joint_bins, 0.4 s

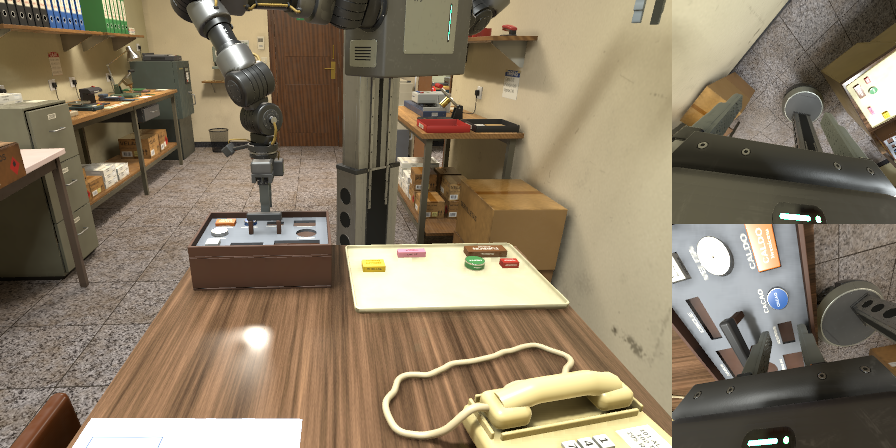R joints 64 100 -119 118 -38 -18 -138, 159 -569 138, 0 0 -100, -82 57 0, 37. L joints 142 31 -140 86 -77 43 131, 537 377 567, 0 0 -100, 0 -100 0, 110. Torso joints 914. Base. Camera 1045 -1031 489, -74 56 -37, 60 80 0

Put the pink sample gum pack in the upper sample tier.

130 87 145 154 95 100 195 83 129 129 128 130 128 127 129 255 128 128 128 128
